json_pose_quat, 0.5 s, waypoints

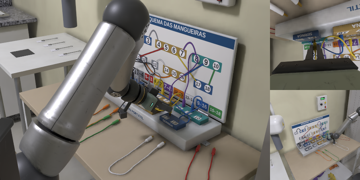R 559 -297 99, 36 -76 -54, 90 43 0, 10. Base. Camera -427 -232 639, 90 5 -43, 6 -100 1
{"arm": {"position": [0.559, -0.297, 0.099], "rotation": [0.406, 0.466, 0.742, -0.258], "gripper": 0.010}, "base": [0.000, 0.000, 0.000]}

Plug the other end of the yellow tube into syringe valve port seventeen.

{"arm": {"position": [0.559, -0.297, 0.083], "rotation": [0.406, 0.466, 0.743, -0.258], "gripper": 0.000}}
